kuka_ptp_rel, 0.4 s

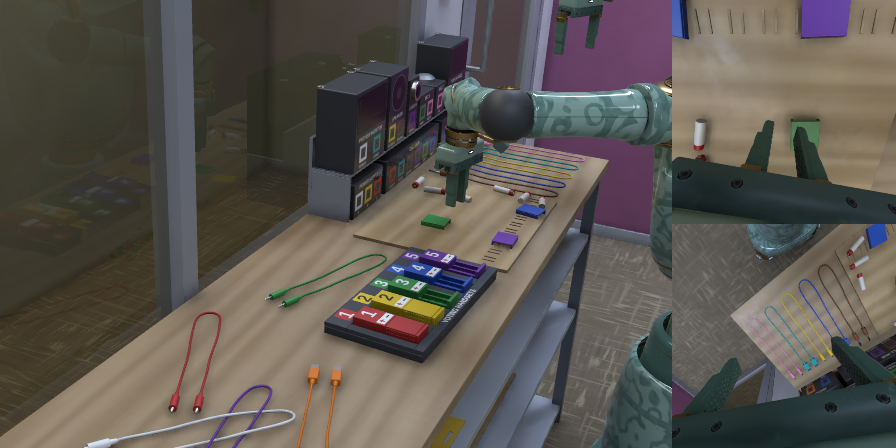R joints 140 38 -104 99 -99 118 -151, 480 -185 1109, 0 0 -100, 19 98 0, 110. L joints 106 56 -105 108 117 -94 80, 489 283 861, -1 0 -100, 1 100 0, 25. Torso joints 242. Base. Camera -379 1810 1555, 56 -73 -40, -78 -62 4

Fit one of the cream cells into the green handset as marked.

L: PTP_REL {A1 -1.98, A2 -17.56, A3 1.60, A4 -12.17, A5 1.74, A6 0.64, A7 2.26}
